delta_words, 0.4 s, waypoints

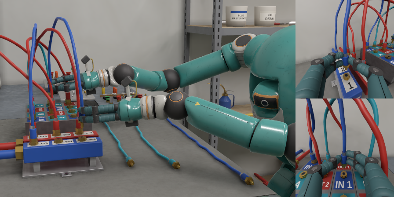R -304 232 1303, -96 13 -26, -27 -7 96, 8, tips 0 -15 144, 12 11 146, -12 10 147. L -158 248 1007, -99 11 9, 10 10 99, 9, tips 0 15 144, 12 -11 146, -12 -10 146. Base. Camera 395, 0 20 98, 100 0 0

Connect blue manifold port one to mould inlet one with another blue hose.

R right 2 down 19 away 1 tipaway 2 tipright 1 close 8t500524489i500482491m500480490 L right 3 down 19 tipaway 0 close 9t500479490i500517492m500518492 B500500500
